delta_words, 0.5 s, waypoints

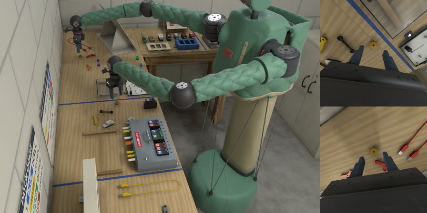R -534 1071 2078, 0 100 0, -1 0 100, 53. L -204 1070 1519, 0 100 0, 72 0 69, 56. Base. Camera 1137, 3 60 80, 100 -5 0

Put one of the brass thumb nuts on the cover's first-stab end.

R right 1 near 1 L down 19 cw 2 close 4 B500500500
